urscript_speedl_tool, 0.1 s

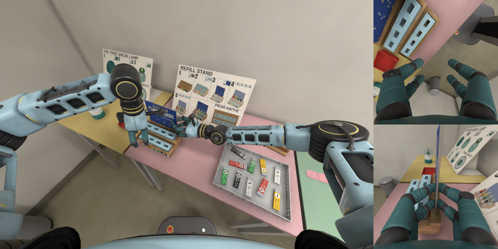R -57 465 393, -86 25 44, 44 -5 90, 0, tips 19 -5 131, 19 8 131, -19 7 131, -19 -7 130. L -170 381 266, -12 99 -2, 27 1 -96, 45, tips 19 30 131, 19 -31 131, -19 -31 131, -19 31 131. Base. Head 1 49. Camera 585, 0 76 65, 100 0 0

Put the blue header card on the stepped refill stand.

speedl(in_tool([-0.004, 0.003, 0.002, 0.00, 0.00, 0.00]), a=5) # right
rq_move(255) # right
set_thumb([0.000, 0.000, 0.000]) # right
set_index([0.000, 0.000, 0.000]) # right
set_middle([0.000, 0.000, 0.000]) # right
set_ring([0.000, 0.000, 0.000]) # right
speedl(in_tool([0.000, 0.000, 0.000, 0.00, 0.00, 0.00]), a=5) # left
rq_move(153) # left
set_thumb([0.000, 0.000, 0.000]) # left
set_index([0.000, 0.000, 0.000]) # left
set_middle([0.000, 0.000, 0.000]) # left
set_ring([0.000, 0.000, 0.000]) # left
set_base([0.000, 0.000, 0.00])
set_head([0.00, 0.00])
